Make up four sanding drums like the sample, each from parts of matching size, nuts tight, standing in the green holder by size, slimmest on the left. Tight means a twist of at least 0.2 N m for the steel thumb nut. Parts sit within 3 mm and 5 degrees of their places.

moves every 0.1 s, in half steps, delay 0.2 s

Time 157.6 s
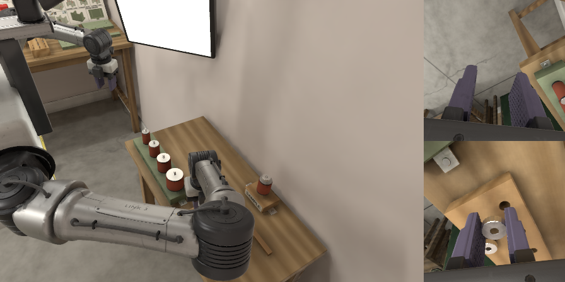C543 R501698388500600500597500525025e510618314 L407670498500600500597500477039e328624523

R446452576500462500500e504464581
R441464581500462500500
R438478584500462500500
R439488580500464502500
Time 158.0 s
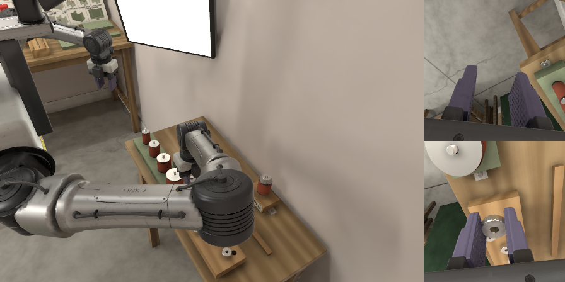C543 R492683400500600500586499550023e510609325 L407670499500600500597500477039e328624523

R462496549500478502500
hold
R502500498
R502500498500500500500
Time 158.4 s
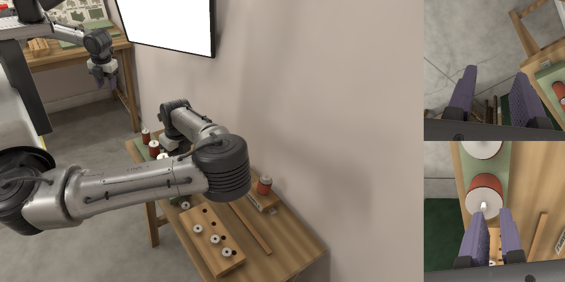C543 R481680416500600500572500569015e510608343 L406670499500600500597500477039e328624523

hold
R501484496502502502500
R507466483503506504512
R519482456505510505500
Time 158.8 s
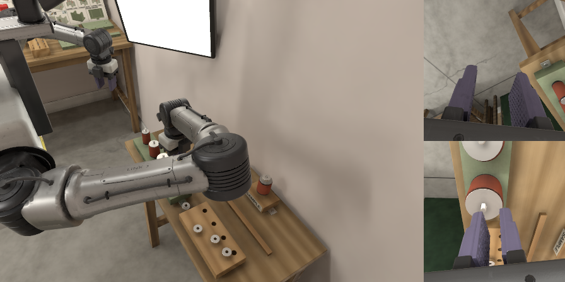C543 R481680416500600500572500569015e510607343 L406670499500600500597500477039e328624523

R529520434507514507500
R533554423510516508500
R530570428512516508500e500548405
R526574439512514508500e494546422
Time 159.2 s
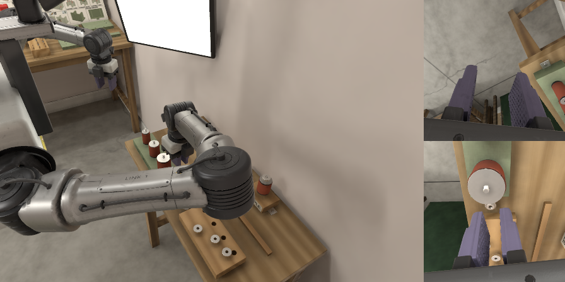C543 R485679405496600505578500563024e511611326 L407670499500600500597500477039e328624523

R520572452510512508500
R515562467507510505500
R507548483505508503500
R503528495
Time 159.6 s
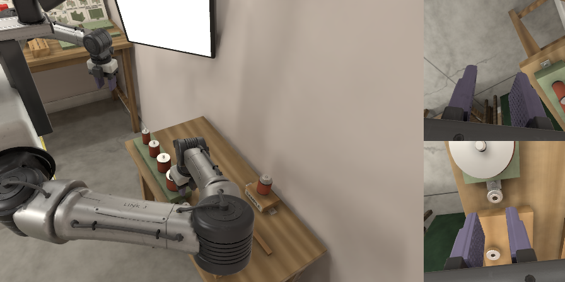C543 R490693394491599513583500556027e510619313 L406670498500600500597500477039e328624523

hold
hold
hold
R497512505500500500508
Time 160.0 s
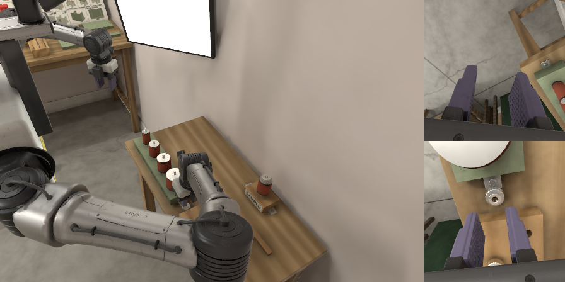C543 R491700392490598515585500553027e509623311 L406670499500600500597500477039e328624523

R495526509
R494534511
R493536509
R495536507500500498500
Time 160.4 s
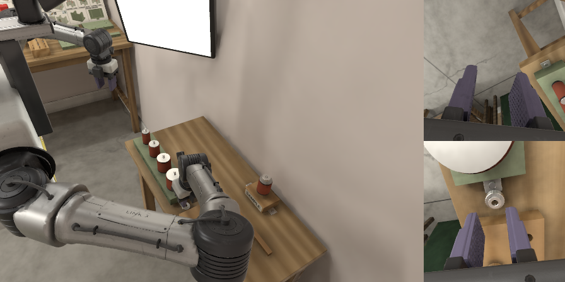C543 R490702393490598515585500553027e510625312 L407670498500600500597500477039e328624523

R497536505
R497530505
R496524503e502506512
R498512502e501502508
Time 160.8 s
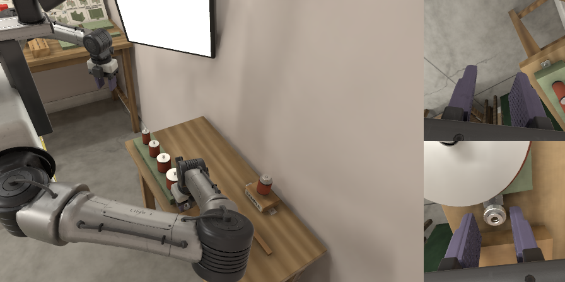C543 R489711395491599515585500553035e511630317 L406670499500600500597500477039e328624523

Re500502502
hold
R500500500500500500480
R500500500
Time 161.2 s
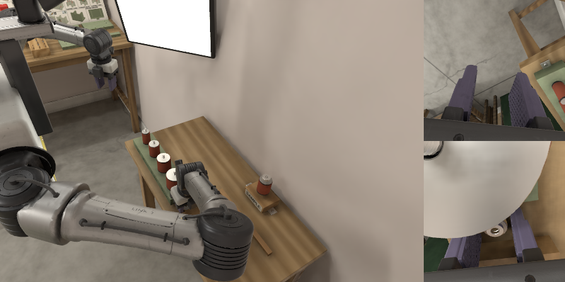C543 R489713395491599515585500553035e511630318 L407671499500600500597500477039e328624523

hold
hold
hold
hold
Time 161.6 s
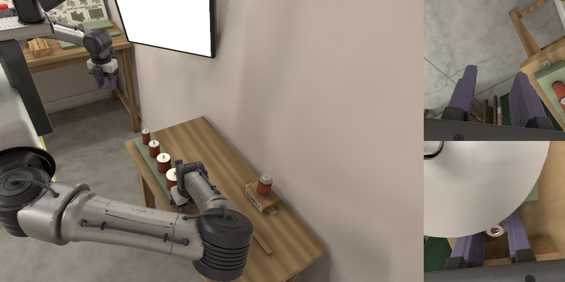C543 R489713395491599515585500553024e511630318 L406670499500600500597500477039e328624523

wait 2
R500474500 L519500482498500498500
R500446500502500502500 L538500463491500495500
R503432506514500508500 L554502450482500489500
R500436512523500516500 L562502449473500482500
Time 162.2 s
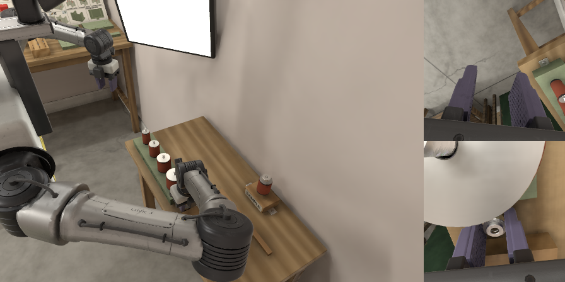C543 R489709395491598515585500553024e511630317 L409670496501600499597499477039e330624523

R495440519530500521500e488492453 L562502449466500480500
R496442525534500520500e488492455 L562500450466500478500
R502444532534500520500 L567500454466500478500
R503446538534500522500 L569502453466500478500
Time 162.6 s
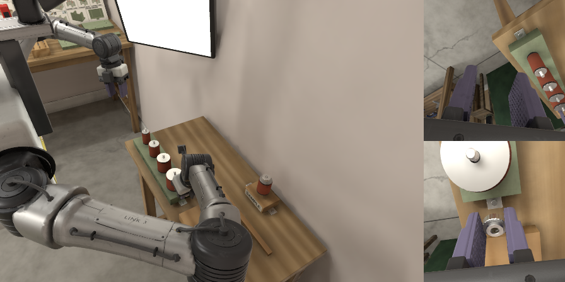C543 R488694399478591535585500553024e508625306 L423671484515596476596480479039e341624525

R502452544534500522500 L569502455466500478500
R502456548534500520500 L568500458466500478500e538512506
R503460552534500520500 L568500460466498478500
R504462556532500523500 L570502461466498478500
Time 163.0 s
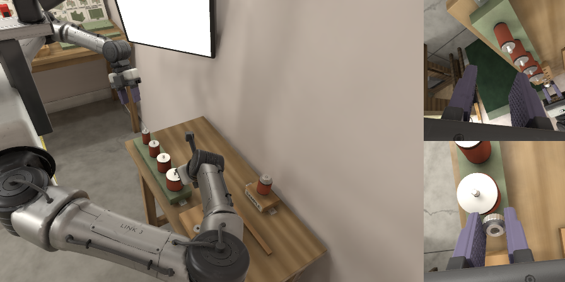C543 R489684408465576555585500553024e507629303 L438671474528584453591462486039e349627527

R504466558532500523500 L571502463466500478500
R506470558534502520500 L571502463466500478500
R506474558534502520500 L571500463466500478500
R504476558534500520500 L569502466466498478500
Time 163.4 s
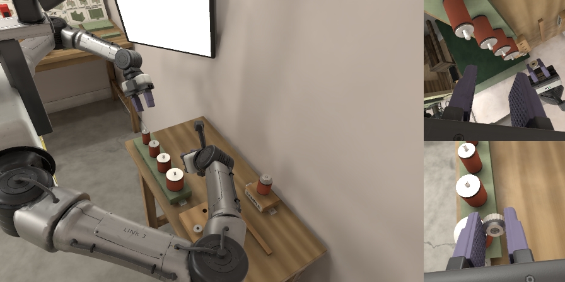C543 R490677418456557569585500553024e508635305 L450671467539567437585448497039e356632527

R504476560534500520500 L569502468468498477500
R507478562534500522500 L569504468468500479500
R506484560534500522500 L570504470466500480500
R506494558532502521500e472602550 L570504470466498478500
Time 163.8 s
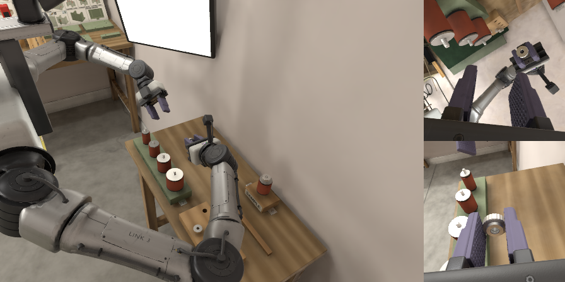C543 R491672431450531580585500553024e507648312 L465671460547544423576436511039e366643525

R504508546530502519500e461606545 L570504470466498478500
R501518530525500516500e458596536 L566504472468498479500
R502514514514500510500e471558519 L557504476472498480500e541590446
R503506504505502503500e489520506 L546504482477500486500e531580448
